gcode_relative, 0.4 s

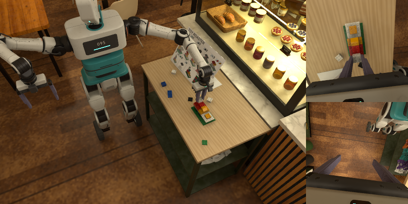R 365 -392 1150, 0 0 -100, 0 100 0, 128. L 520 500 884, 0 0 -100, 3 -100 0, 31. Base. Camera 1301 -148 2146, -56 22 -80, 39 92 -2

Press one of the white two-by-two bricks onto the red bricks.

T2 G91 G1 X-0.1 Y0.1 Z-12.0 A0.0 B0.0 C0.0 S0.0
